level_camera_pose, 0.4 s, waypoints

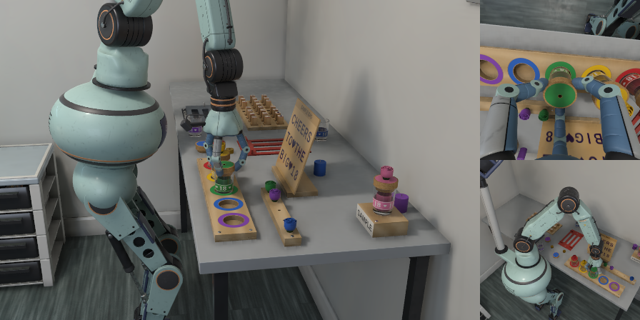R -37 513 1251, 0 100 0, 27 0 96, 42, tips 0 -28 145, 25 15 146, -26 15 146. Base. Camera 594, 0 37 93, 100 -1 0
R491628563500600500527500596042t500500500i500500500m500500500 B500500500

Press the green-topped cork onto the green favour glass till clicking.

R491628563500600500527500596052t500495500i503502500m497502500
